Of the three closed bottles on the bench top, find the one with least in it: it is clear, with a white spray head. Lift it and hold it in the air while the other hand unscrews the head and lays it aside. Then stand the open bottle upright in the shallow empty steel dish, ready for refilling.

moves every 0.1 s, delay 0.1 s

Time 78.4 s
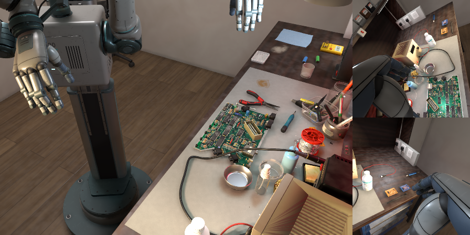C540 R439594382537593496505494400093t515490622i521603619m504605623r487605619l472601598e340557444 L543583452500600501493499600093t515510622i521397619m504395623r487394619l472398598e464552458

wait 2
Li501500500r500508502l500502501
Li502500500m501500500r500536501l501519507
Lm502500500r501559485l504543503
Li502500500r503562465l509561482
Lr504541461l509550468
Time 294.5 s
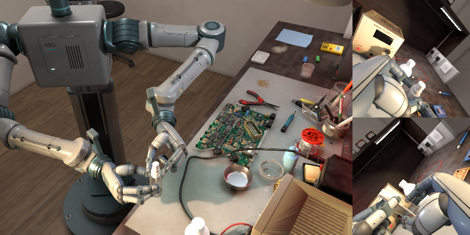C540 R487645362600502506506501400024t513529622i524567622m507568622r492528565l483531557e362650422 L487637362450527418414496551002t515470622i516439622m506467581r492470573l484469564e531614488

Li508538481m500501496r500501496l501500496
Lm500501496r500501496l500500497
Rt508536482 Lm500501496r500501496
Lm500501496r500501496l500500498
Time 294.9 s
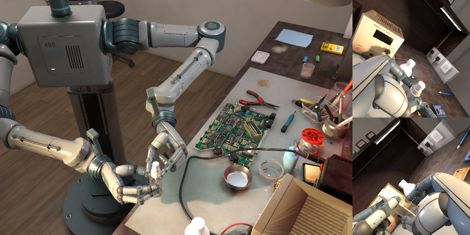C540 R487645362600502506506501400024t513529622i524567622m507568622r492528565l483531557e361650422 L487637362450527418414496551001t515470622i516439622m507468576r492471569l484470559e531614488

hold
Lm500500497r500500496l500499499
hold
hold
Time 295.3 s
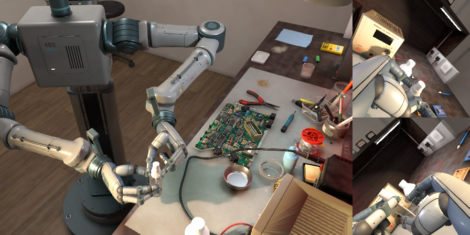C540 R487645362600502506506501400024t514528622i524567622m507568622r492528565l483531557e361650422 L487637362450527418414496551001t515469621i516439622m507468571r492472565l483469557e531614488

Lt503480492i504521493r500500499
Lt499500500i500501500m500500501r500500501l500501500
Lt500502500i499498500
Lt499504500i498496501
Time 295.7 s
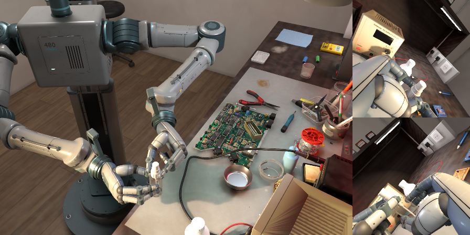C540 R487645362600502506506501400024t515528622i524567622m507567622r492528565l483531557e362650422 L487637362450527418414496551004t515471622i516436623m507468572r492472565l483469556e531614488

Lt500504499i499495500m500499503r500500503l500500503
Lt500503500i499496500m500498506l500500505
Lt500501500m500499506r499498509l500499510
Lt500499501i499500500m500500507l500499506
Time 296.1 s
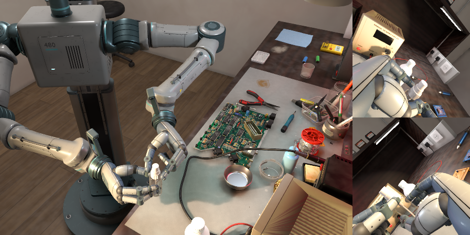C540 R487645362600502506506501400024t516529622i524568622m507567622r492528565l483531557e361650422 L487637362450527418414496551010t515475621i515432623m507467576r492472568l483470560e531614488

Lm500500507r499499505l500499504
Lr500499503l500499502
Lt500499500m500499503r500499503l500499506
L501500501m499499502l500499502
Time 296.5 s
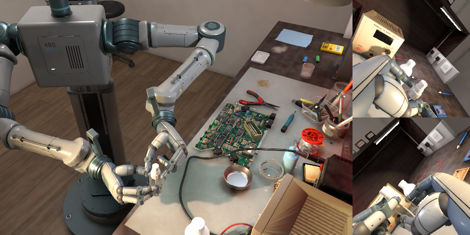C540 R487645362600502506506501400024t517529622i524568622m507567622r492528565l483531557e361650422 L487637362450527418414496551009t515474622i515432623m507467583r491470575l482469566e531614488

Lm499497503l500499502
L500500501m500499502l500499502
Lm500498502
hold
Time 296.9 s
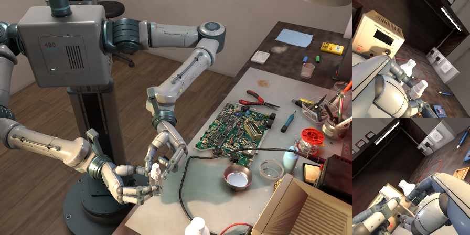C540 R487645362600502506506501400024t517529622i524568622m507567622r492528565l483531557e361650422 L487637362450527418414496551009t515473622i515432623m506465586r491469578l482468569e531615489

hold
L500499499t500495500i501506499
L500499498l500500501
Lt500495500
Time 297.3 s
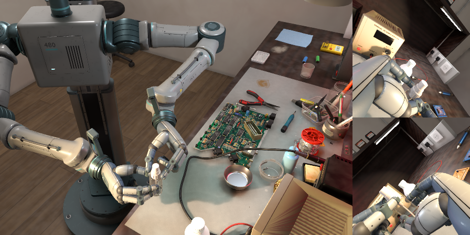C540 R487645362600502506506501400024t517529622i524568622m507567622r492528565l483531557e361650422 L487636362450527418414496551007t515471622i515435623m506464586r491469578l482468570e531614489

Lt500493498
Rt503536482 Lt502479491i503518495m500501497r500501496l501501498
Lt504466483i506533488m500502496l501501496
Lt505464480i507538483m500502496r500501496
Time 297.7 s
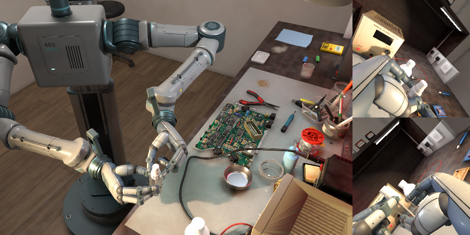C540 R487645362600502506506501400024t517529622i524568622m507567622r492528565l483531557e361649422 L487636362450527418414496551002t515467621i516436622m506465584r491469576l482468568e531614488

Lm500502496r500501496l502501496
Lt505465481i508538483m500502496r500501496l502500496
Lm500501496r500501496
Li507537483m501501496r500501496l501501496
